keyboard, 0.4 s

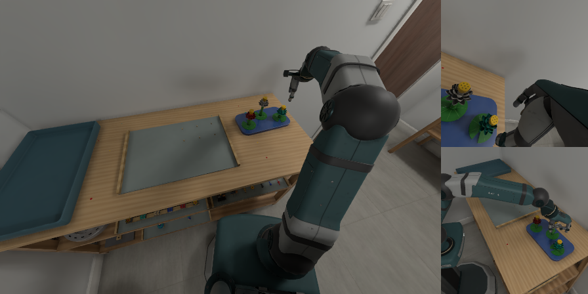R 348 423 651, 0 100 0, 27 -1 96, 39, tips 15 9 124, 15 84 125, 6 43 74. Camera 616, 0 80 61, 100 0 0

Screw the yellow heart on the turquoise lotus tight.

> a19 r20 s75 e1
